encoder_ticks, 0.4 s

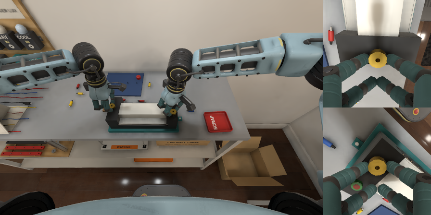R joints 106 25 -111 107 -84 68 129, 433 -34 914, 7 6 -100, -64 77 0, 22, tips 18 -18 131, 19 19 131, -19 8 127, -19 -8 127. L joints 97 53 -102 111 -92 87 -122, 447 227 914, 0 10 -99, -100 -2 0, 21, tips 19 19 131, 19 -18 131, -19 -7 127, -19 7 127. Torso joints 671. Base. Head 0 55. Camera 126 1 1360, 57 0 -82, 0 -100 0
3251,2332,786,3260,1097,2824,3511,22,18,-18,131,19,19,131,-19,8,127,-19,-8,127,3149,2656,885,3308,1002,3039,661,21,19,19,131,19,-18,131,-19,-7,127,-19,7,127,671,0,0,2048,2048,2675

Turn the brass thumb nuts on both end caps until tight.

3213,2348,828,3257,1121,2848,2974,30,18,-22,131,19,23,131,-19,12,127,-19,-13,127,3132,2657,908,3299,1049,3059,1166,28,19,22,131,19,-22,131,-19,-11,127,-19,11,127,671,0,0,2048,2049,2674
